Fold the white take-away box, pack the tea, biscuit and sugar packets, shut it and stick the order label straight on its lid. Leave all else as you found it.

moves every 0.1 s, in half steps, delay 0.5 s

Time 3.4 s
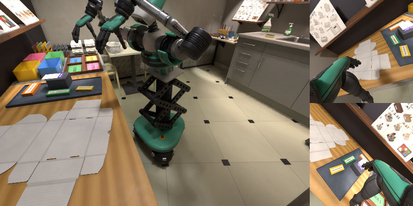C536 R396546487500600499418500442096t515488623i521606624m504606625r487607622l472604602e401535577 L453544418501600500581499558096t515512623i521394624m504394625r487393622l472396602e541533395

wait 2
R500502500e501496504 L500502500e504496501
Re504490507 Le509490502
Re506484509 Le511484504
Re506480511 Le513480503
R500502500e509476512 L500502500e513478503
R500502500e509472514 Le517472504
Re509472514 Le518470506
Re512468516 Le520466506
Re511468514 L500502500e518468506
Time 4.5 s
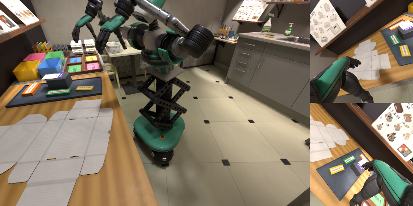C536 R396547487500600499418500442096t515488623i521606624m504606625r487607622l472604602e402533578 L453544418501600500581499558096t515512623i521394624m504394625r487393622l472396602e542531396

Re509470512 Le513470505
R500502502e508470510 Le513470505
Re511466512 Le516464507
R502500502e508470509 L502500500e511470506
Re506474507 Le509474504
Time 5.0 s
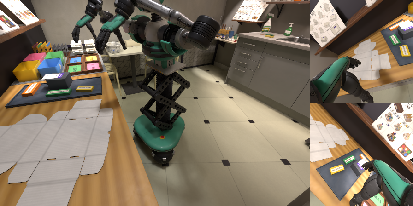C536 R396547487500600499418500442096t515488623i521606624m504606625r487607622l472604602e404526582 L453544418501600501581499558096t515512623i521394624m504394625r487393622l472396602e546524397

L500496500
Re505482505 Le505480503
R500500500
hold
R500502502
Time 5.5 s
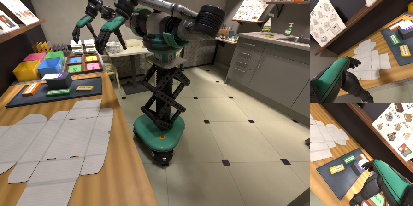C536 R396547487500600499418500442096t515488623i521606624m504606625r487607622l472604602e407518585 L454544418501600501581499558096t515512623i521394624m504394625r487393622l472396602e550516398

hold
hold
hold
hold
Lt511493502i500495498m500498500
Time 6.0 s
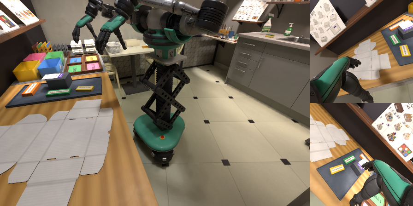C536 R396547487501600499418500442096t515488623i521606624m504606625r487607622l472604602e408514586 L454544418501600501581499558096t515512623i521394624m504394625r487393622l472396602e551512399

L500498500t543468499i502485493m500490498r499495498l499499499
Lt559437483i504470481m500476494r498486495l496494496
Lt544416463i505472479m500462483r497472485l492487490
Lt499415453i504477479m500466480r496471481l491485487
Lt482446468i502490489m500484488l492488488
Lt481475485m501492492r498490491
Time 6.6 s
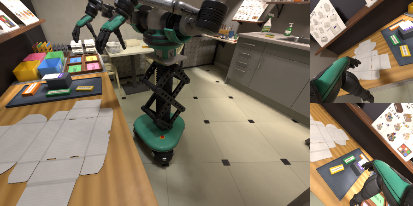C536 R396547487500600499418500442096t515488623i521606624m504606625r487607622l472604602e408514586 L453544418501600501581499558096t522508624i521391623m504392625r487393621l472396602e551512399

Lt490493496i500500499r499495495
Lt494497499i500500499l499496496
Rt511507502i500505498m500502500 Lt496498500i500500499m500499499
Rt543533499i502515493m500510498r500506498l499501499 Li501496495
Rt559563483i504530481m500524494r498514495l496506496 Ll499498497
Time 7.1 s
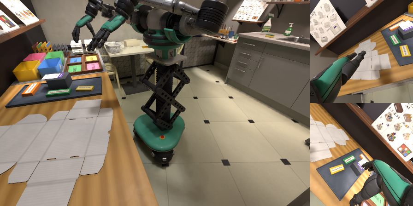C536 R396546487500600499418500442096t515488623i521606624m504606625r487607622l472604602e408514586 L453544418501600501581499558032t563402578i526358600m504351606r483359601l462382592e551512399

Rt544584463i505528479m500538483r496527485l492513490 Lt500499499l499498497
Rt499584453i504523479m500534480r496529480l491515487 Lt501500499
Rt482554468i502510489m501516488l492512488 Lt499499499i500497496
Rt482525485m501508492r499509491
Rt492508494i500500499r499504496 Lt500500499
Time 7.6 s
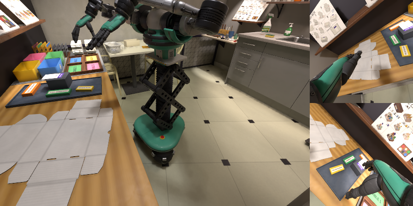C536 R396546487500600499418500442093t545506625i522616620m504613624r487610621l472604602e408514586 L453544418501600501581499558028t556397576i526361602m505346602r482355598l461379588e551512399

Rt494504498i500500499l499504496 Lt501500500
Ri500500499 B501504500
Ri501504495r500501499 B504514501
Rl499502497 Lt499500500 B508526501
Rt501500500l499502497 B511537502
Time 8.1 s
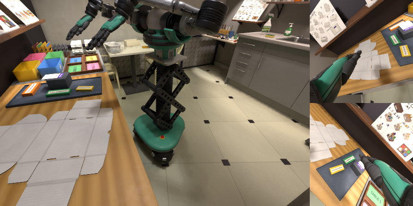C536 R396546487500600499418500442030t561601576i526641601m505652604r483642599l461618591e408514586 L453544418501600501581499558028t555396575i526360601m505346602r482355598l460379588e551512399

Ri500504495 B514547502
B517555503
Rt501500500 B518560503
Rt499500500 B519562503
B519564503
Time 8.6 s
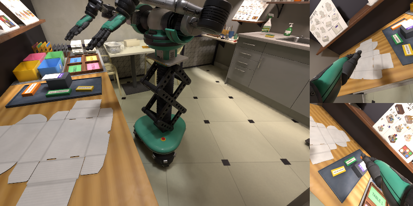C536 R398546481501600499418500442028t556604574i527640601m505653602r482645597l461621588e410514580 L456543412501600500581499558028t556396574i526360601m505346602r482355598l460379588e553512393

Rt497501500 B519563503
Rt498501500 B517559503
B516552503
Rt502499500 B513545502
Rt501500500 B511535501
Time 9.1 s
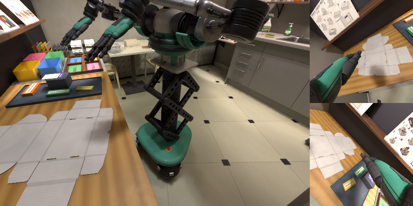C536 R409546448500600499419500441029t557603574i526641600m505653602r482645597l460621588e419514551 L467544380501600501581499559028t555396574i526360601m505346602r482355598l460379588e564512366

B507523501
B504511501
hold
hold
hold
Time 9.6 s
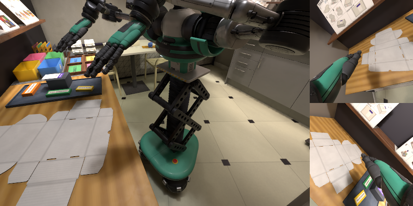C536 R420546419500600500420500441028t556604574i526641600m505653602r482645597l460621588e428514521 L479544351500600501580499560028t555396574i526360601m505346602r482355598l460379588e576512337

hold
R503500495
hold
hold
hold
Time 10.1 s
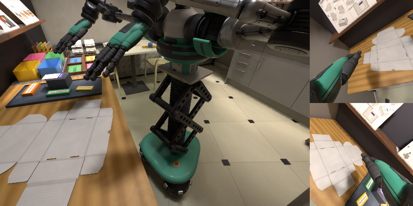C536 R421546416500600499420500441028t556604574i526641600m505653602r482645597l460621588e430514515 L480543348501600501580499560028t555396574i526360601m505346602r482355598l460379588e578512331

hold
Le493518495
Re498500500 Le488534492
Re498500500 Le486540493
L500500500e485538495
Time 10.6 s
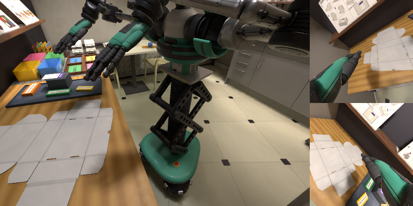C536 R421547415500600499420500441028t556604574i526641600m505653602r482645597l460621588e430514515 L480544348501600501580499560028t555396574i526359601m505346602r482355598l460379587e578512331

Le483540496
Le483544496
Le479544498
Le477548499
Ll500497496e474548501
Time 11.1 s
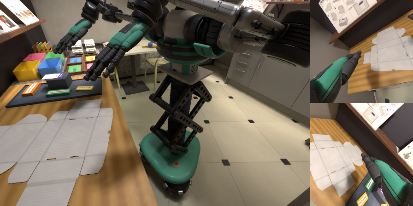C536 R421547415500600499420500441028t556604574i526641600m505653602r482645597l460621588e430514515 L480544348500600501580499560028t555396574i526359601m505346602r482355598l460379587e576517330

Le468554505
Le467554507
Ll499499498e463558510
L502502500e462556514
Le475534509
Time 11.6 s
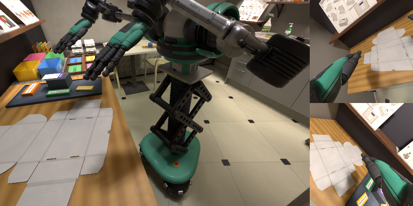C536 R421547416500600499420500441028t556604574i526641600m505653602r482645597l460621588e430513515 L480544348500600501580499560028t555396574i526359601m505346602r482355598l460378587e571528329

Ll500497497
hold
Ll500498498
Ll500500499
B502501497
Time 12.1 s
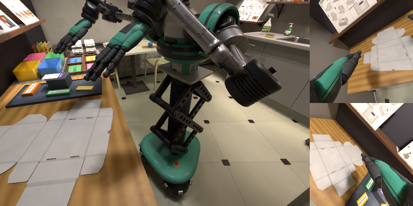C536 R421546416500600499420500441028t556604574i526641600m505653602r482645597l460621588e430514515 L480543348500600501580499560028t555396574i526359601m505346602r482355598l460379587e563543332

Ll500499499 B507501484
Ll499499498 B513501468
B517501459
B517501462
Ll501500500 B511501475
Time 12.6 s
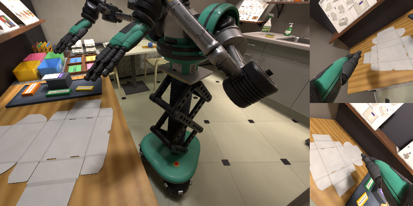C536 R421546416500600499420500441028t556604574i526641600m505653602r482645597l460621588e430514515 L480544348500600500580499560028t555396574i526359600m505346602r482355598l460377586e562545332

Ll500500501
hold
hold
Ll500499499
hold
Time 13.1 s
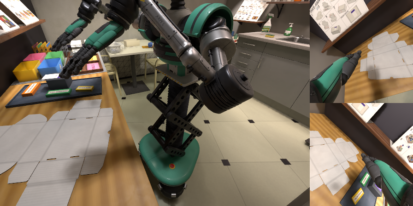C536 R411547424501600499413500450028t556604574i526641600m505653602r482645597l460621588e433514521 L462544350501600500586499550028t555396574i526359600m505346602r482355598l460377584e544545326

hold
hold
hold
hold
hold
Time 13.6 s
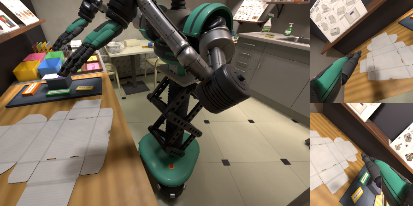C536 R412546425500600499413500451028t556604574i526641600m505653602r482645597l460621588e433514523 L462543351500600500587500550028t555396574i526359600m505346602r482355598l460376585e542545325

hold
R499502496498500498500
R502506491495502497500
R504514483492504491500
R508522472487504486500
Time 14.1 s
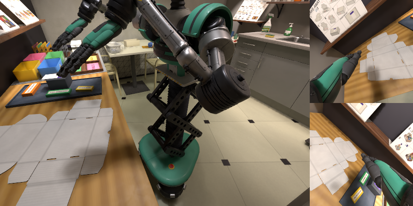C536 R412546425500600499413500451028t556604574i526641600m505653602r482645597l460621588e433514523 L462543351500600500587500550029t555396574i526359600m505346602r482355598l460376584e542545325

R510530461480506484500
R512536452475510479500
R517542445472512473500
R522546438469514468500
R527550433465516460500
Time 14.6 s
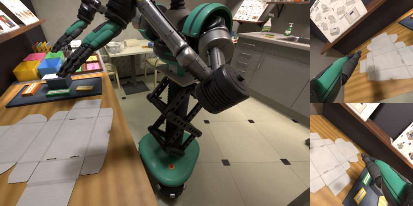C536 R413549422505600495412501452028t556604574i526641600m505653602r482645597l460621588e433514522 L462543351500600500587500550029t555396574i526359600m505346602r482355598l460376584e542545325

R532554428464520455500
R536558427462524447500
R540558426459528441500
R542558428457532433500
R544558429458534427500
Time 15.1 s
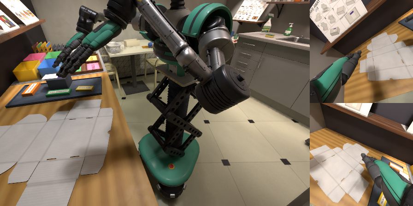C536 R417558409523594473410510459028t556604574i526641600m505653602r482645597l460621588e430520518 L462544351500600500587500550029t555396574i526359600m505346602r482355598l460376584e542545325

R544558436460538418500 Li500500499
R543558444461540412500
R541560452462542406500 Li500500499
R539562463462544400500e532588487 Li500496495
R535552472463544391500e541586489
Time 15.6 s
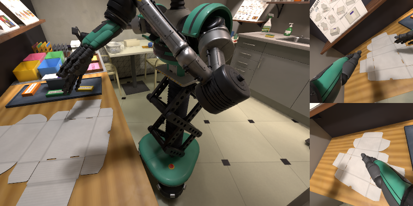C536 R429572386554552434417547470028t556604574i526641600m505653602r482645597l460621588e429534512 L462544351500600500587500550029t555396574i526359600m505346602r482355598l460376584e542545325

R528530480456544380500e549588492
R494462481441548367500e556584492
R436362489421550359500e547566490 Li501497496
R406288510404540367500e527538482
R415276532399528382500e507514474
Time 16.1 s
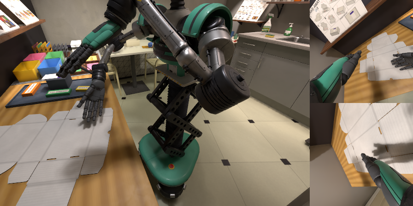C536 R438585372537481409467589468028t556604574i526641600m505653602r482645597l460621588e433555507 L462544351500600500587500550028t555396574i526361602m505346602r482355598l460376584e542545325

R432304547401520398500e496504464
R436350553410524415500e498504451
R430404554428536429500e503512438
R427450552445546436500e510514430
R435488549460548435500e513514428
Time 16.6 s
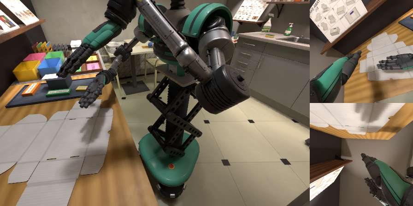C536 R424555372448434445538540416028t556604574i526641600m505654602r482645597l460621588e444573503 L462544351500600500587500550028t555396574i527360601m505346602r482355598l460376584e542545325

R452514543469544431500e518510429
R471538539479540429500e518508431
R486562532484534424500e519506437
R491600526477526413500e523510454
R490630522464522409500e524514479
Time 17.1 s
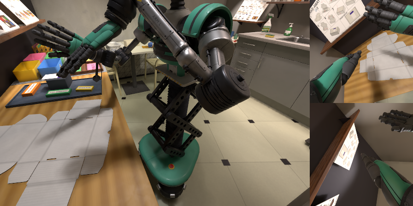C536 R404528388404472506508456411028t556604574i526641600m505654602r482645597l460621588e445575491 L462544351500600500587499550028t555396574i527360601m505346602r482355598l460376584e542545325

R492642522453522416500e522518499
R501634522453526424500e519520510
R509618523457530431500e517518513
R517602521462532438500e515514513
R523586520468532445500e515514511
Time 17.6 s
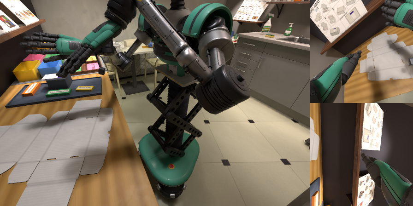C536 R398549398417545532448455428028t556604574i526641600m505654602r482645597l460621588e449577475 L462543351500600500587500550028t555396574i527360601m505346602r482355598l460376584e542545325

R525572519473530451500e513512512
R524560517479528457500e512510510
R521548514484526464500e510508508
R519538512487522470500e507506505
R516528509491516477500e507506505
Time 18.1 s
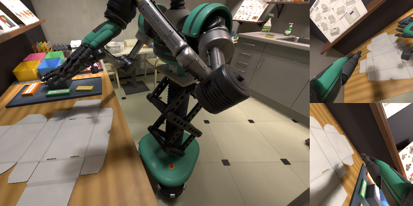C536 R401583403470594518411479460028t556604574i526641600m505654602r482645597l460621588e455582477 L462543351500600500587500550028t555396574i527360601m505346602r482355598l460376584e542545325

R512520508495512485500e505504505
R507510503496508491500e502502502
R502504502
hold
hold
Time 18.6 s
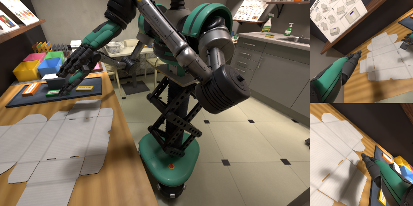C536 R408597406506600504402507484028t556604574i526641600m505654602r482645597l460621588e458585480 L462544351500600500587500550028t555396574i527360601m505346602r482355598l460376584e542545325

R500546500 L477536476500506498500e523494495
R500588502 L456574454501512496500e536502494
R502574502 L446594440501514496500
L444594440502516498500
R500502500 L444594440502516498500e497538513
L447596442501516496500
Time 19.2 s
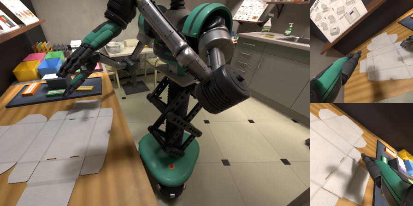C536 R410599407512599501401512488028t556604574i526641600m505654602r482645597l460621588e458585480 L462544351500600500587500550028t555396574i527359601m505346602r482355598l460376584e542545325

L447596442501516496500
R500498500 L445594442500516498500
L445594442500514498500
L445594442500514498500
L445594442502516498500
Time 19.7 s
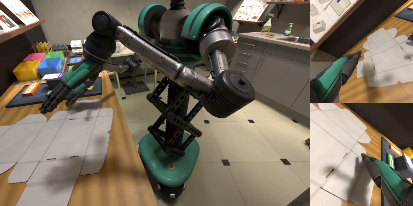C536 R410612407512599501401512488028t556604574i526641600m505654602r482645597l460621588e462588483 L449565337505600502592495538028t555396574i527359601m505346602r482355598l460376584e545549326

L445594444500516498500
L448592446500514498500
L450584449500514498500
L466558466
L487524486498504500500
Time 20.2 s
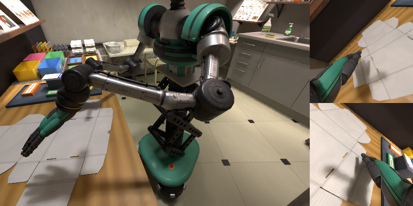C536 R410612407512599501401512488028t556604574i526641600m505654602r482645597l460621588e462588483 L435590322509600502596491525028t555396574i527359601m505346602r482355598l460376584e537556330

hold
hold
R502522500 L500524500
R502544498 L500544498498500500500
R502546500 L500548500
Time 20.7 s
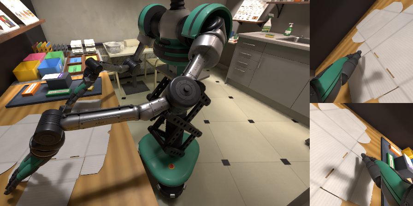C536 R410612407512599501401512488028t556604574i526641600m505654602r482645597l460621588e462588483 L422611309513599503598487512028t555396574i527359600m505346602r482355598l460376584e519557339

R502532500 L502532498
Rm500500499 L500516500
R502514502m500499501 Li500498497
Ri501501498m500497503 Li500498497
L500506500i500498496
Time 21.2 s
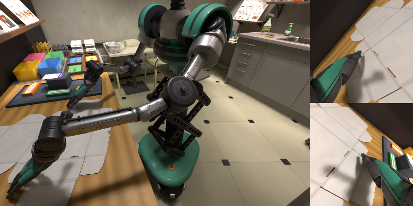C536 R410616407512599502401512488028t556604574i526641600m505654602r482645597l460621588e463589484 L422616309512599501599488512028t555396574i527359600m505346602r482355598l460376584e517558340

R500508502i502500498m500496505 L502506502i500498496
R511504502i502500498m500497504 L513508501i500497495
R521500504i502500497 L523508503i500498495
R524500507503498493500m499495506 L530506506501498496500m500502502
R522500510501496494500i500498499m500494507 L535504511502496498500i500501499
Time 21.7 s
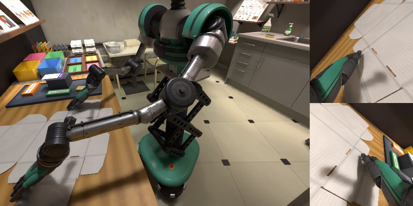C536 R410619406510600501401510488031t556604574i526643597m504656598r482645597l460621588e464590485 L422620309511599501599490512029t555396574i527358599m505346601r482355598l460376584e517559341

R523502513501494496500i500502496 L542502514502494498500i501500498m500504505
R526502517501492496500i499501500m500493508 L546502517501492496500i500502503m500505506e558506484
R528504518501492496500i499502500m500493508 L554502521501492496500m500506506e563502480
R533504520501492496500m500493508 L560504524502492498500i500501503m500506506
R535504521501492496500i500498503m500493508 L567506527502492498500i500501502m500505506r500499499
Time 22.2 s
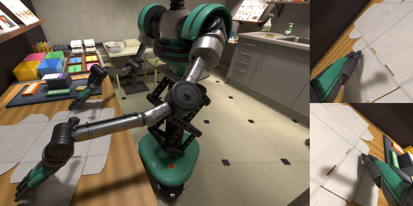C536 R413619407510599501401510488031t556604574i528644595m504656598r482645597l460621588e466590486 L425621309510599501599489512032t555396574i526356595m504343598r482355598l460376584e522561339

R538504523501490496500i500498503m499492509 L571504528501490496500i500500501m500505506
R540504524501490496500 L572504530501490496500r500501500
R542504524501490496500m500492509 L574504531501490496500i500499500m500506506
R542504524501490496500m500492509 L574504531503490495500i500499499m500506506
R540506524503490495500m500492509e509498535 L574504531503490495500
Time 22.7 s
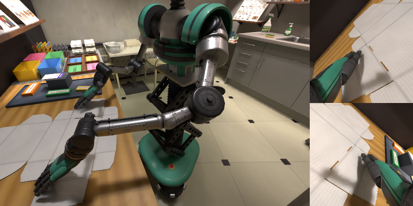C536 R420619411511599502402511481031t556604574i527645594m505655599r482645597l460621588e468592492 L437620314510600501598490519030t555396574i527357597m504346600r482355597l460376584e539564334

R539506522503490495500m500492508 L572506530501490496500i500499498m501506507
R539506522503492495500 L572506532501490496500i500498497m501506507
R539506520501492494500 L568506531503492495500i500499498
R537504519501492494500 L563506527503492495500m500506506
R532504518503492495500m501491509 L559506526503492495500i500499497
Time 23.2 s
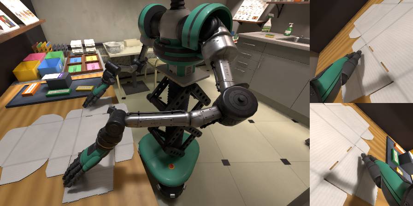C536 R429619416510599502404510473030t556604574i527643597m504654601r482645597l460621588e473593501 L455620322509600502596490527030t555396574i527356597m504346601r482355597l460376584e559561331

R530504514503492495500 L554506523503492495500i501498497
R525506513 L545506521503494495500i501498496m500505506
R521506512501494496500 L536506517503496493500i501498496
R514506507 L522506510i501498495
R507502503 L511500504501498496500
